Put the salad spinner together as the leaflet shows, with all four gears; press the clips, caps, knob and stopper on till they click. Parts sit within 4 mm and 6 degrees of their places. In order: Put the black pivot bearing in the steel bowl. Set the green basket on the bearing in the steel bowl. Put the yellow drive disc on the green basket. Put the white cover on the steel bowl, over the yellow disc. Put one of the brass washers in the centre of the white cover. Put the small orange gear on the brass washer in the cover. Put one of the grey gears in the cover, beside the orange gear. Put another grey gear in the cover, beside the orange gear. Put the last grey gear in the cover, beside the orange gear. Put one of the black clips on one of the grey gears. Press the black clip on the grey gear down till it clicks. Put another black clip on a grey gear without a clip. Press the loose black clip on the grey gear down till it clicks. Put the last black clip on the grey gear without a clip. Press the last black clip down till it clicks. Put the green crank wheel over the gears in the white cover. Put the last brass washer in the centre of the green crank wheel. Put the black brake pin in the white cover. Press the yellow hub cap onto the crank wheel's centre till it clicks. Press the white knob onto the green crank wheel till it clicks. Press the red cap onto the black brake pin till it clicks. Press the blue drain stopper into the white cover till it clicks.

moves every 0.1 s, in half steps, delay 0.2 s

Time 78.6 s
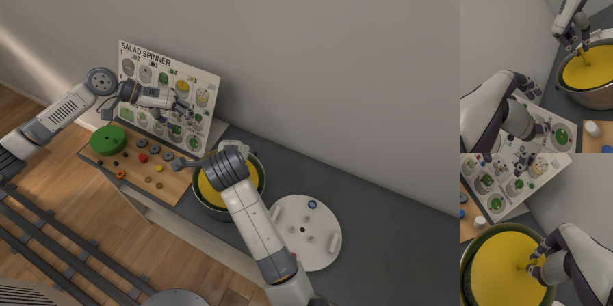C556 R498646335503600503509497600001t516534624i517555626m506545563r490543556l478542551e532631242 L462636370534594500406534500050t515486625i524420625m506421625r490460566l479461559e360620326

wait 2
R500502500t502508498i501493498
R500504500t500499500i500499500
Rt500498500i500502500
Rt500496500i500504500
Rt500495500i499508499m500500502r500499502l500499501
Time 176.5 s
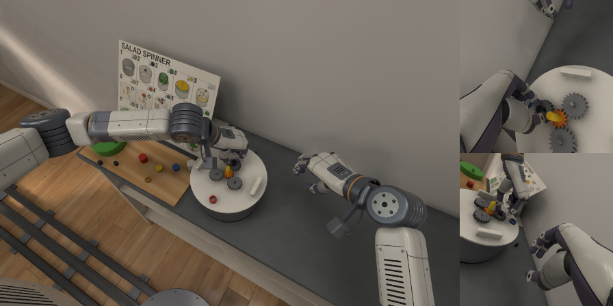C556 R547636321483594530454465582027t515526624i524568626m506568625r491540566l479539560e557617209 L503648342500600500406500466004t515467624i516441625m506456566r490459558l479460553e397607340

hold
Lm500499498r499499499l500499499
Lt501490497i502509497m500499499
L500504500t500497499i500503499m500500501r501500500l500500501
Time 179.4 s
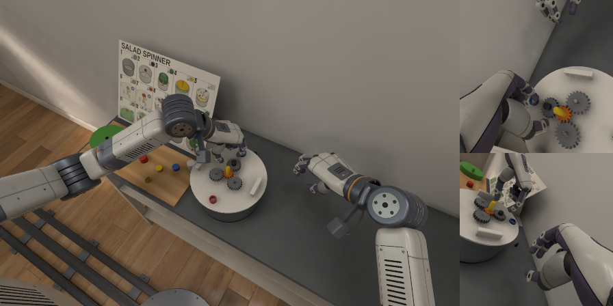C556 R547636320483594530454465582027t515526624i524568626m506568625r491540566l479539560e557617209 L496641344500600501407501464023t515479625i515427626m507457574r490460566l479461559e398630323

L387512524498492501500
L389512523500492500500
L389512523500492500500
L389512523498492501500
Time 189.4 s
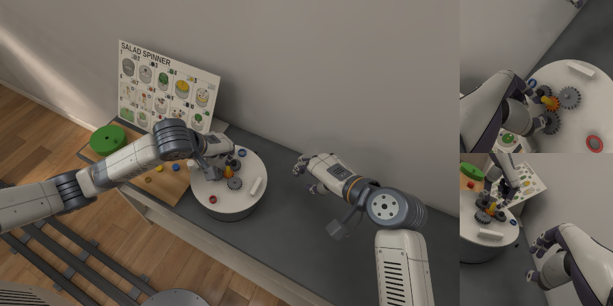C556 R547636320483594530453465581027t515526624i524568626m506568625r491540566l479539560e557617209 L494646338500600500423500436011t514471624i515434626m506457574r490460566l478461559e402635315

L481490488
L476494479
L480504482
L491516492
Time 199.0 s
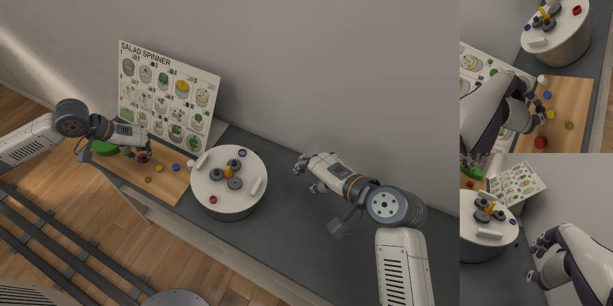C556 R547636320483594530454466582027t515526624i524568626m506568625r491540566l479539560e557617209 L440651348500600500404500473004t515467624i516442625m507455563r490457556l478458551e346624312

L608470467500484500500e616536525
L608472467502486499500e619530521
L608472467502486499500e621522518
L608472467500486500500
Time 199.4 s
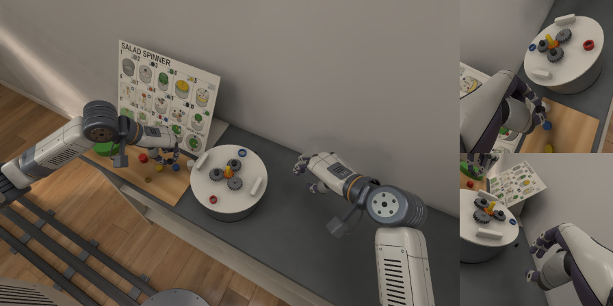C556 R547636320483594530454466582027t515526624i524568626m506568625r491540566l479539560e557617209 L461645342500600500407500463004t515467624i516442625m506455563r490457556l478458551e369631318

L606470468500486500500
L605472467500486500500
L607472466500486500500
L607472466500486500500e607466517
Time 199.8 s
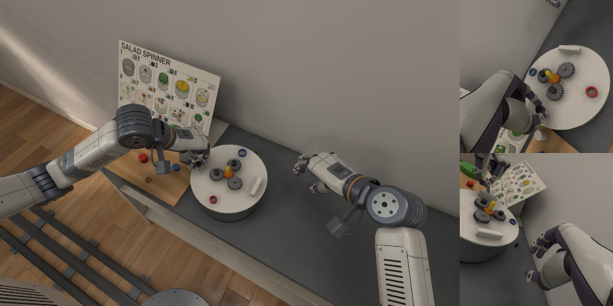C556 R547636320483594530454466582027t515526624i524568626m506568625r491540566l479539560e557617209 L483639336500600500411500454004t515467624i516442625m507455563r490457556l478458551e394633320

L606472468502486499500e595444533
L585488476502488499500e575454521
L554514485502492499500
L523526491
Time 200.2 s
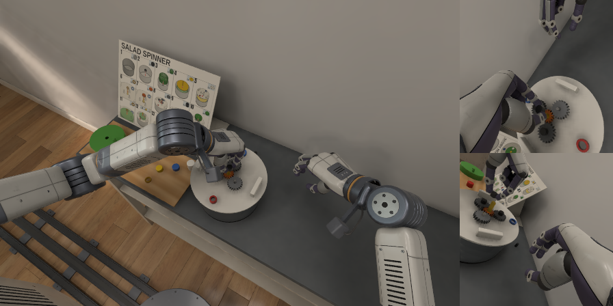C556 R547636320483594530454466582027t515526624i524568626m506568625r491540566l479539560e557617209 L505634329500600500416500445004t515467624i516442625m507455563r490457556l478458551e413625324

L507516496
L500504500499500498500
hold
hold
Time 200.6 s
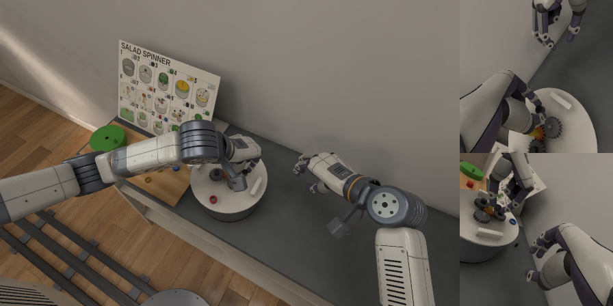C556 R547636320483594530454465582027t515526624i524568626m506568625r491540566l479539560e557617209 L510637328500600501418501443004t515467624i516442625m507455563r490457556l478458551e415626322

L493508500
L484516500498500501500
L473524502
L469526502498500501500
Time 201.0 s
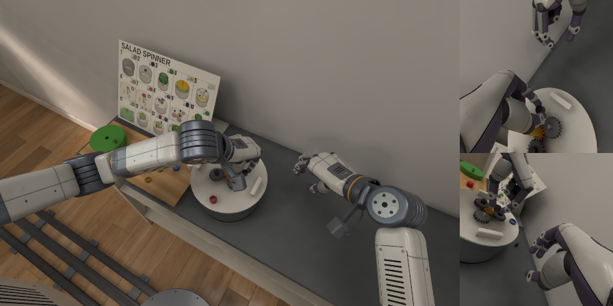C556 R547636320483594530454465582027t515526624i524568626m506568625r491540566l479539560e557617209 L509638328500600500418500443004t515467624i516442625m506455563r490457556l478458551e413627322

L475528501
L484524500
L493520500
L497516499
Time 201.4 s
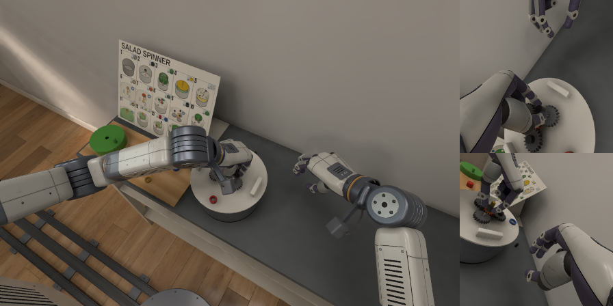C556 R547636320483594530454465582027t515526624i524568626m506568625r491540566l479539560e557617209 L503643328500600499418499443004t515467624i516442625m506455563r490457556l478458551e407629321

L500516500
L501514502
L498512501
L500510500
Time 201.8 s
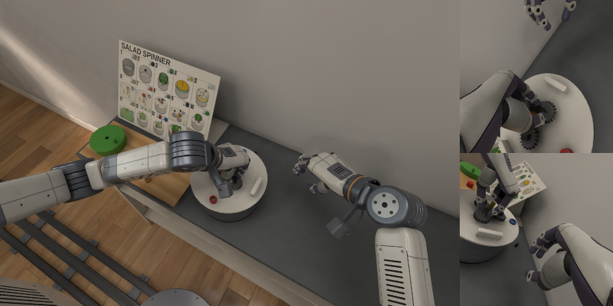C556 R547636320483594530454465582027t515526624i524568626m506568625r491540566l479539560e557617209 L503647328500600499418499443004t515467624i516442625m506455563r490457556l478458551e406631320

L500506500
hold
Lt502489497i502511497
Lt501491497i501509497
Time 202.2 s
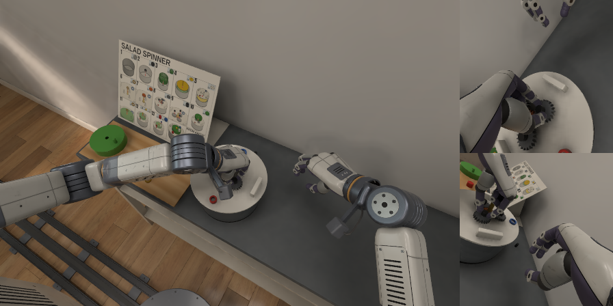C556 R547636320483594530454465582027t515526624i524568626m506568625r491540566l479539560e557617209 L503648328500600499418499443004t515467624i516442625m507455563r490457556l478458551e406631320

hold
Lt500495499i501505499
L500502500t500499500i501500500
Lt500502500i500498500
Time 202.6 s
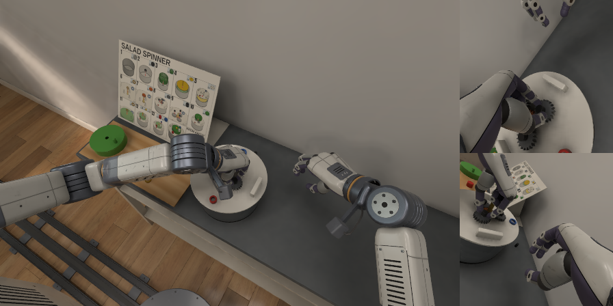C556 R547636320483594530454465582027t515526624i524568626m506568625r491540566l479539560e557617209 L503648328500600499418499443004t516467624i516442626m507455563r490457556l478458551e406631320

Lt500504500i499496500
L500492500t500505500i499493500m500500502r500501502l500501501
L500476500i499494499m500503504r500502506l501503503
L510472506t500501500i500497499m500501507r500501504l500501504
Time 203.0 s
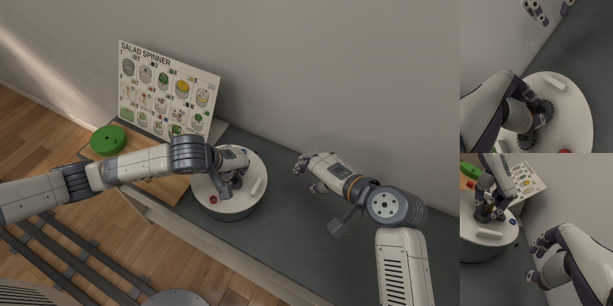C556 R547636320483594530454465582027t515526624i524568626m506568625r491540566l479539560e557617209 L503649328500600499418499443009t515470624i516438626m507455563r490457556l478458551e406631320

L526482517502500499500m500500504r500503504l500501503
L528494521m500500503r500502504l500499504
L517498513m500500502r500501504
L505500504m500500502r500500502
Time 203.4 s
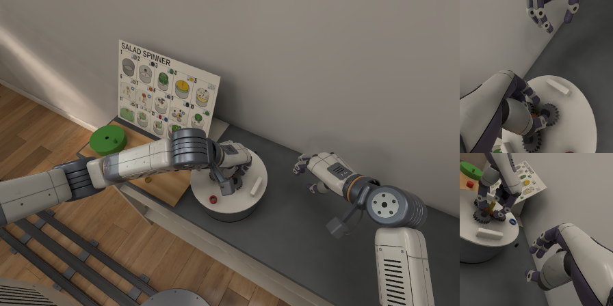C556 R547636320483594530454465582027t515526624i524568626m506568625r491540566l479539560e557617209 L506644330500600500418500443013t515473624i515434625m507457569r490460562l478460555e410629321

Lm500500502r500500502l500500501
Lm500500502r500500501
Lm500500502l500501501
L500506500m500500502l501501502
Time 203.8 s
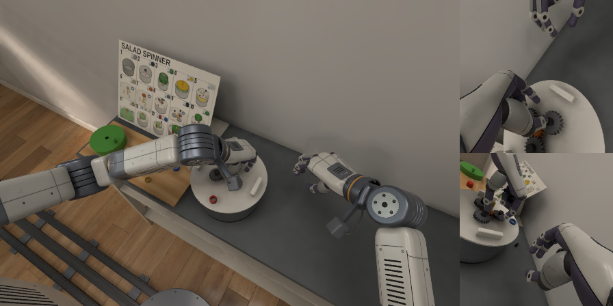C556 R547636320483594530454465582027t515526624i524568626m506568625r491540566l479539560e557617209 L507644331500600500418500443012t515472624i515434625m507457571r490460566l478460558e410628321

L500510500m500500502l501500501
L500514500m499499502l501500501
L500516500
L498520501
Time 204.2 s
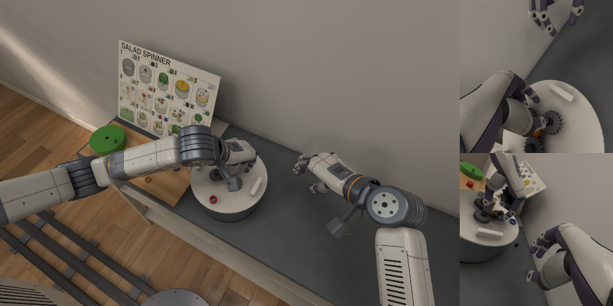C556 R547636320483594530454465582027t515526624i524568626m506568625r491540566l479539560e557617209 L507645331500600500418500443012t515472624i515434625m507457573r490460566l479460559e410629321

L498526501t499500500
L499530503
L499534503
hold
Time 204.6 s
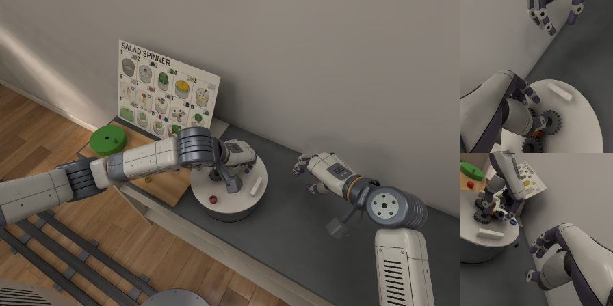C556 R547636320483594530454465581027t515526624i524568626m506568625r491540566l479539560e557617209 L507646330501600500418501443012t515472624i516434625m506457574r490460566l479461560e410629320

L499532503t500501501
L500514504
L498498504t501502502
L486492496
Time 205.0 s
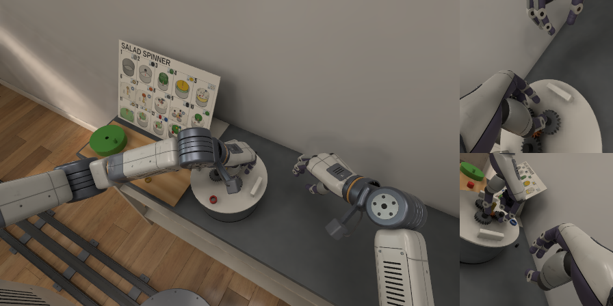C556 R547636320483594530453465581027t515526624i524568626m506568625r491540566l479539560e557617209 L507646330500600500418500443011t514471623i516434625m506457574r490460566l479461560e410629320

L475492485e479502503
L476500482502500499500
L483510487t500499499
L495520496
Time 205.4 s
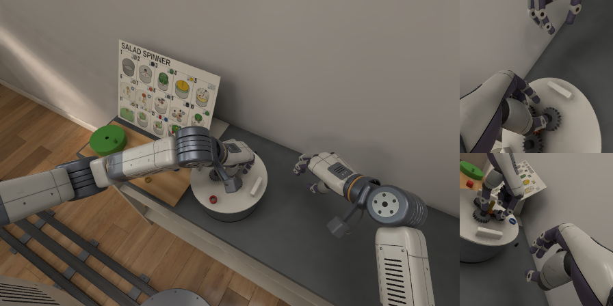C556 R547636321483594530454465582027t515526624i524568626m506568625r491540566l479539560e557617209 L504645329500600500418500443013t515473625i516434625m506457574r490460566l479461560e407629321

L500522500
L501514502
hold
hold
